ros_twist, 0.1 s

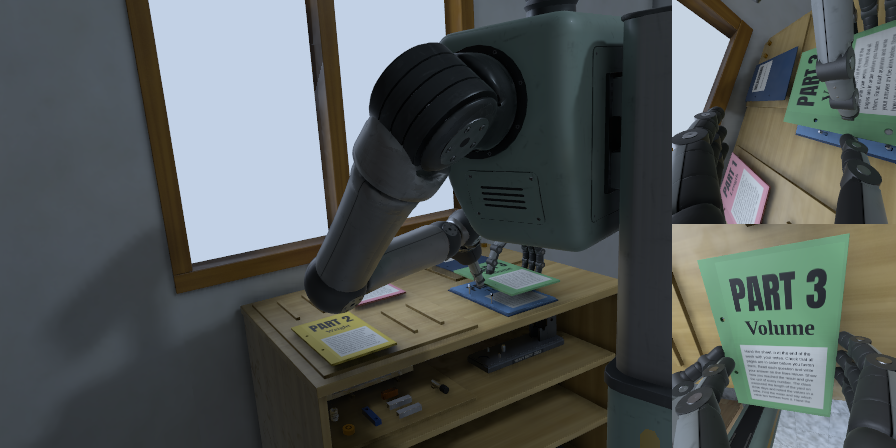R 354 -413 69, 8 20 -98, -28 -93 -22, 116, tips 0 -67 145, 23 66 146, 0 66 147, -23 66 147. L 434 -315 108, 53 -66 -54, -70 1 -71, 126, tips 0 76 145, 23 -74 147, 0 -74 147, -23 -74 147. Base. Camera -289 700 495, 74 -64 -22, -67 -74 -10

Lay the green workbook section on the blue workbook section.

right_twist: {linear: {x: 0.005, y: 0.034, z: -0.031}, angular: {x: -0.01, y: 0.00, z: 0.03}}
right_gripper: {position: 0.101}
right_thumb: {thumb_x: 0.000, thumb_y: 0.000, thumb_z: 0.000}
right_index: {index_x: 0.000, index_y: 0.000, index_z: 0.000}
right_middle: {middle_x: 0.000, middle_y: 0.000, middle_z: 0.000}
right_ring: {ring_x: 0.000, ring_y: 0.000, ring_z: 0.000}
left_twist: {linear: {x: 0.006, y: 0.035, z: -0.030}, angular: {x: 0.00, y: 0.00, z: 0.00}}
left_gripper: {position: 0.126}
left_thumb: {thumb_x: 0.000, thumb_y: 0.000, thumb_z: 0.000}
left_index: {index_x: 0.000, index_y: 0.000, index_z: 0.000}
left_middle: {middle_x: 0.000, middle_y: 0.000, middle_z: 0.000}
left_ring: {ring_x: 0.000, ring_y: 0.000, ring_z: 0.000}
cmd_vel: {linear: {x: 0.000, y: 0.000}, angular: {z: 0.00}}
